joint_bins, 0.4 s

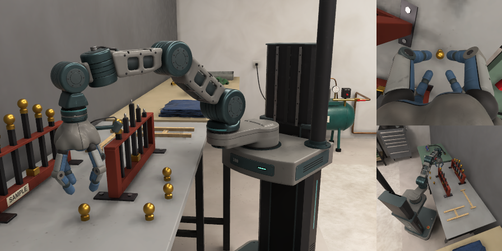R joints 12 -8 44 58 2 79 -20, 716 -68 102, -1 -1 -100, 96 26 -1, 54, tips 0 -36 158, 37 0 157, 0 37 158, -37 0 157. Torso joints 533. Base. Camera 1070 697 452, -66 -70 -26, -72 69 -3

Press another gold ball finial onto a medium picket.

128 128 135 134 126 115 130 87 128 128 128 128 128 128 128 128 128 128 128 128 128 128 128 128
